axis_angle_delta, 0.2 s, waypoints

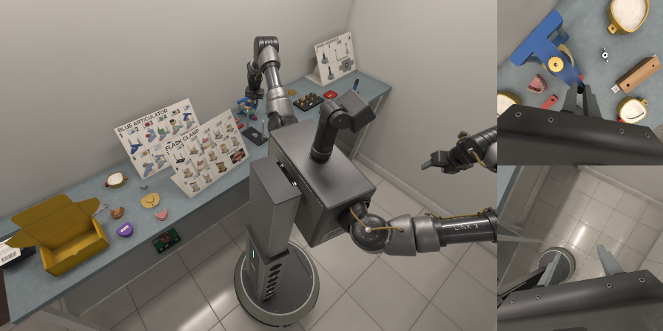R 519 -135 354, 23 34 -91, 82 -57 0, 62. L 207 804 127, 12 15 -98, 76 -64 0, 12. Base. Camera -388 -414 1102, 27 59 -76, 91 -41 0

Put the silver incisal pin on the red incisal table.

right position: 0.0 0.0 0.0
left position: 0.0 0.0 -0.5; rotation: -0.93 0.34 -0.09 0.1; gripper: 2.5
base: 0.0 0.0 0.0
